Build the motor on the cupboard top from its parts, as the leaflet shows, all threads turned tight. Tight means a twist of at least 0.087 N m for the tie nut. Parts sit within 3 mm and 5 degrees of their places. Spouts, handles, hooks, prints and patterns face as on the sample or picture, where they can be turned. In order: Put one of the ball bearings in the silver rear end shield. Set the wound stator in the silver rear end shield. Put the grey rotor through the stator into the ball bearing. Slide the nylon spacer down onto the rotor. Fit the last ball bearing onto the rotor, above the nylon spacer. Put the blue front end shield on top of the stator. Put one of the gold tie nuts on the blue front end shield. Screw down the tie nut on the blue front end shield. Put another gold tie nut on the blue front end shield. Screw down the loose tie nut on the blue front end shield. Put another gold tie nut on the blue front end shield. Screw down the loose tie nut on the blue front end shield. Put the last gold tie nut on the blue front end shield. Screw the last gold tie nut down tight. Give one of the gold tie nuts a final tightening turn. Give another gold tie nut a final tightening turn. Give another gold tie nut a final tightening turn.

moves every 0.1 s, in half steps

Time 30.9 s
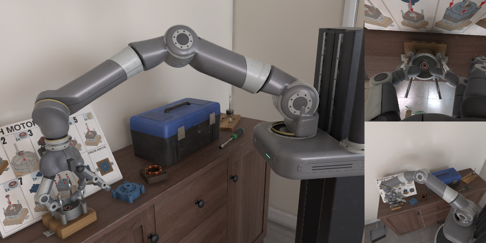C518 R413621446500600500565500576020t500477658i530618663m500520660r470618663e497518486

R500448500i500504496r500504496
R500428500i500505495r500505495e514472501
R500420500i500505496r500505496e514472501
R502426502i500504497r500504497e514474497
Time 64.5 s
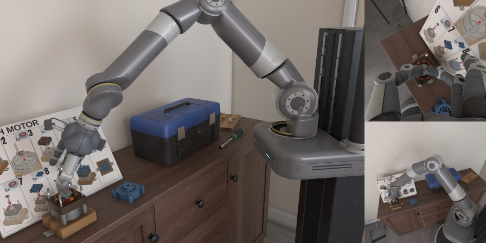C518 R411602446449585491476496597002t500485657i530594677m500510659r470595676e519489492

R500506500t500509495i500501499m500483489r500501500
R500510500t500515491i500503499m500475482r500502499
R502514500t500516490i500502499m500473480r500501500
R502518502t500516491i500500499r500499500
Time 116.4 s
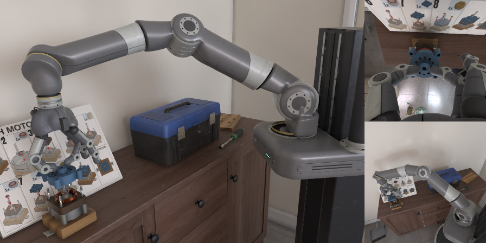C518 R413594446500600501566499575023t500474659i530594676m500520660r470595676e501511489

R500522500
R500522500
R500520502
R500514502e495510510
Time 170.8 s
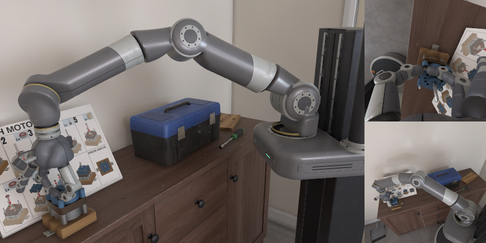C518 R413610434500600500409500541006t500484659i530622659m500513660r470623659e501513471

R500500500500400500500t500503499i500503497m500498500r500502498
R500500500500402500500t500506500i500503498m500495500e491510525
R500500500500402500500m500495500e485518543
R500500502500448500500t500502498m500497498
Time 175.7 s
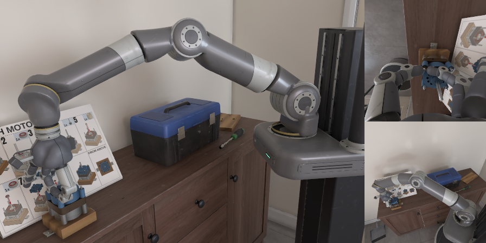C518 R413610434500600500420500560006t500484658i530624657m500513660r470621660e501513470

R500500502500412500500r500504496
R500500502500412500500e494506521
R500500500500412500500
R500500500500414500500r500504496
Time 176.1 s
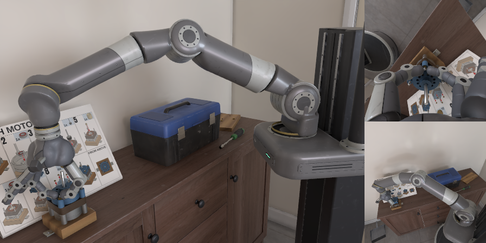C518 R413610434500600500400500496006t500484658i530624657m500514660r470621660e500514474

R500498498500414500500
R502500500500436500500t500500499
R502500502500474500500
R500500500500496500500
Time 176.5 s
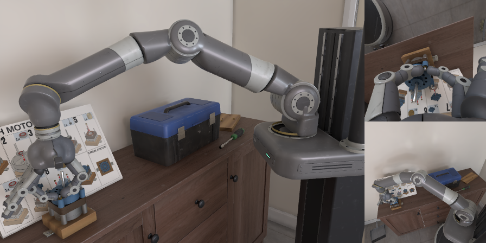C518 R414610434500600500412500452006t500484658i530624657m500514660r470621660e500515475

Rt500501500m500499500r500504497
Rt500505500m500495500
hold
Rt500499500m500495500
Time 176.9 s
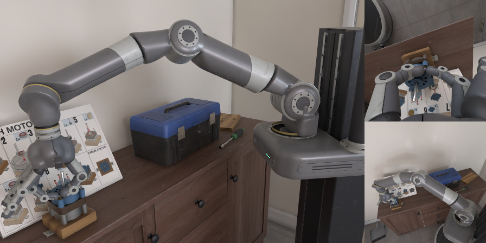C518 R414610434500600500412500452002t500486659i530624657m500512661r470624657e500515475

Rt500504497i500499501m500493495r500499501
Rt500511492i500494505m500482487r500494505
Rt500518488i500493506m500474480r500493506
R500500500500520500500t500519487i500492506m500472478r500492506
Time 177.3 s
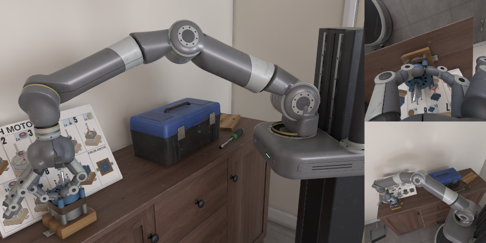C518 R413610434500600500412500452002t500485658i530620661m500511661r470620661e499515475

R500500500500552500500t500520487i500492506m500471478r500492506
R500500500500570500500i500492506r500492506
R500500500500574500500i500492505r500492505
R500500500500574500500i500492505r500492505
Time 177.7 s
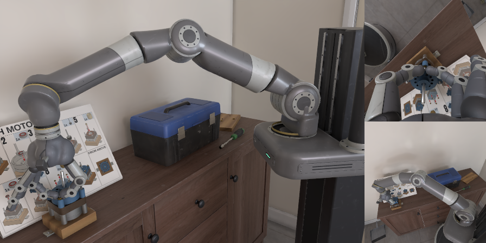C518 R414610434500600500400500498002t500486659i530610668m500511661r470610668e500514473

R500500500500574500500t500518487i500492505m500471478r500492505e502496496
R500500500500554500500t500509494i500499501m500485491r500499501
R500500500500524500500t500499500i500505497m500499500r500505497
Rt500498500m500501500
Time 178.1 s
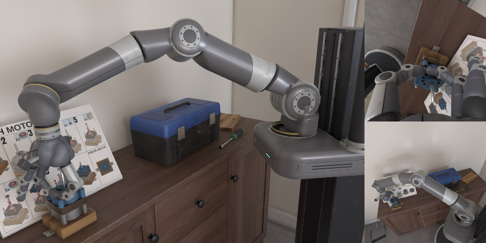C518 R414610434501600500407501537002t500486659i530606671m500511661r470607671e500513472

Rt500497500m500503500
Rt500496500m500505500
Rt500496500i500501499m500505500r500502499
Rt500498500i500508495m500503500r500508495
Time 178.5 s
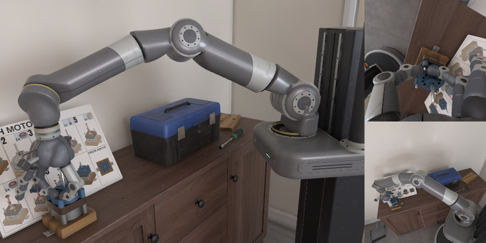C518 R414610434501600500407501537010t500482659i530610668m500515661r470611668e500513472

Ri500511492m500501499r500510492
Rt500500499i500510492r500510492
Rr500507494
Ri500505496r500504496
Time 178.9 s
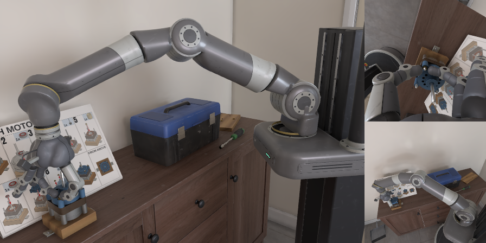C518 R414610434501600500407501537011t500482658i530619662m500516660r470622659e500513472

Rr500502498
Rt500499500i500505496m500501500
R500488500t500498500i500504496m500502500
R500468500
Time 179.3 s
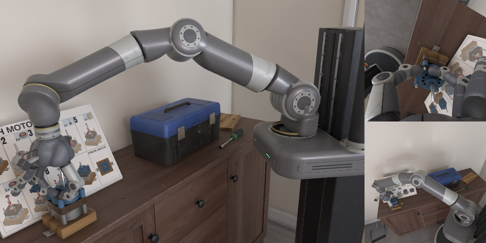C518 R413609434501600500407501537013t500481658i530623659m500517660r470624657e501513472

R500438500
R502412500500502500500t500499500
R509400513500504502500
R521400532499504506500
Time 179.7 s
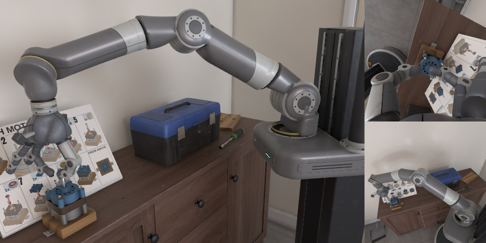C518 R414591435499600500408500538015t500480658i530624657m500518660r470624657e505506472

R534418556497504510500
R545448571497504514500
R550470578496504516500
R554480580496504518500
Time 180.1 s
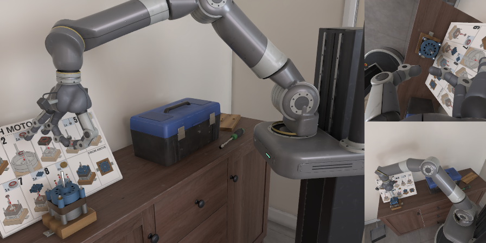C518 R423578450489599497409491541015t500480658i530625657m500518660r470624657e522486483

R557484586498506522500
R563488593499506526500
R568492600499506528500
R570496604501506526500
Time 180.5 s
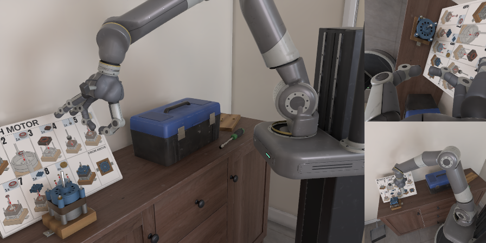C518 R436575470468595497415473545015t500480658i530625657m500518660r470624657e547471490

R569498606503508524500
R568500604506508523500
R568502604508508517500
R568502604509510511500
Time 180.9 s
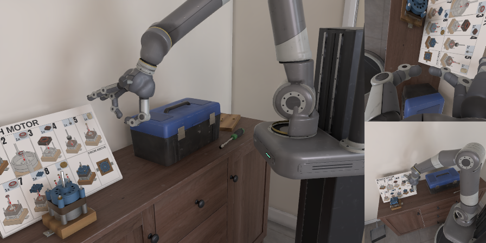C518 R451575494452588503424457549015t500480658i530625657m500518660r470624657e570464488

R566502603510510503500
R566500603510510499500
R564500603510512497500
R564500603511512495500
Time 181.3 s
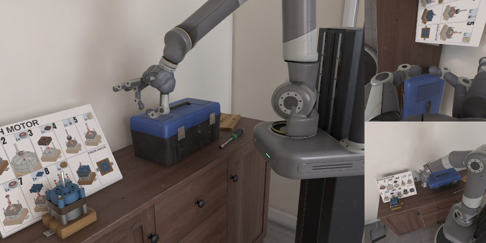C518 R466575517451586513429452551015t500480658i530625657m500518660r470624657e581463485

R566500603511512495500
R565500605511512495500
R563500605511510495500
R564500603511512493500
